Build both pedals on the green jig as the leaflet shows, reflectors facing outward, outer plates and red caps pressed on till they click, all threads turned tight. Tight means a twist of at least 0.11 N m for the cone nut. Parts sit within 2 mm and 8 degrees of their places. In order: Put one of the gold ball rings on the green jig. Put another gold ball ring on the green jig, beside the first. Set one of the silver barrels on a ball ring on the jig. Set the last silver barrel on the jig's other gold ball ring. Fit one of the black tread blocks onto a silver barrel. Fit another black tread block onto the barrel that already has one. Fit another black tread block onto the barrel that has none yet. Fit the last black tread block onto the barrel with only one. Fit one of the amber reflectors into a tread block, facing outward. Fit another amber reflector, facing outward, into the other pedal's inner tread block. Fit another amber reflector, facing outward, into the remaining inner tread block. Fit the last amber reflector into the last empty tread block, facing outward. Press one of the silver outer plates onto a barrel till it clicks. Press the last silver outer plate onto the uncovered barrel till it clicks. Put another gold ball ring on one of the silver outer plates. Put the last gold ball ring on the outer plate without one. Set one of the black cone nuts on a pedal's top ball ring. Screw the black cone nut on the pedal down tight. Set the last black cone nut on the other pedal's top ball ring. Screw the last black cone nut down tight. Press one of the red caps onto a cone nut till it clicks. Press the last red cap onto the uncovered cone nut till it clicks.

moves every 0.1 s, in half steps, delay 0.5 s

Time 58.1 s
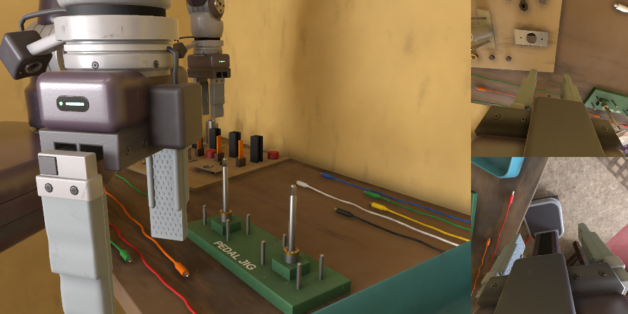C514 R484535314500600500471500404094e437428314 L486536483501600500565499424043e460434438

L453530572503494501500
L471534544
L488534519
L498520504
hold
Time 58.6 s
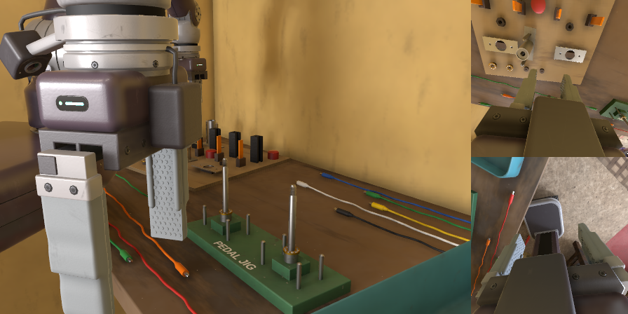C514 R484535314500600500471500404094e437428314 L471538508501600499569499428043e455442454

hold
hold
hold
hold
hold
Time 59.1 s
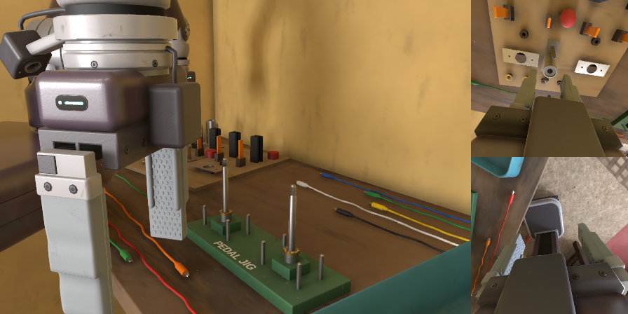C514 R484535314501600500471500404094e437428314 L465546519501600499571499430043e453450463

L500498496
hold
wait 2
L499510498501504502500
L500522496501508502500
L500534496501508502500
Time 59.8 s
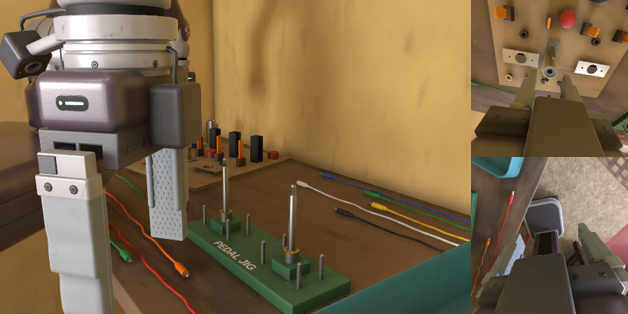C514 R484535314500600500471500404094e437428314 L465546518500600500571500430043e453450463

L499540498501506502500
L499536498
L501526497
L499510498
hold
L499498498
